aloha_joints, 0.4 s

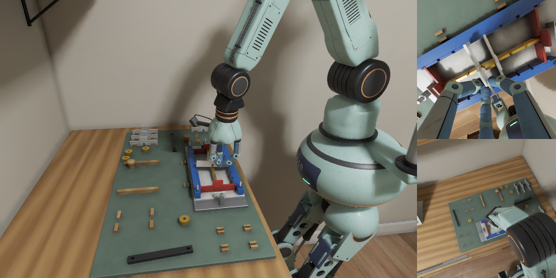R joints -9 22 127 -18 26 171, 376 29 923, 2 -12 -99, -83 -55 5, 1, tips 0 -8 145, 10 6 147, -7 2 144. Torso joints 308. Base. Camera 524 690 1353, -14 -87 -47, -99 15 2
[-0.152, 0.391, 2.222, -0.308, 0.450, 2.985, 0.01, 0.000, -0.008, 0.145, 0.010, 0.006, 0.147, -0.007, 0.002, 0.144, 0.308, 0.000, 0.000, 0.000]

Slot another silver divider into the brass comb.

[-0.140, 0.396, 2.225, -0.311, 0.439, 2.973, 0.00, 0.000, -0.002, 0.142, -0.002, -0.001, 0.141, -0.001, 0.000, 0.141, 0.308, 0.000, 0.000, 0.000]
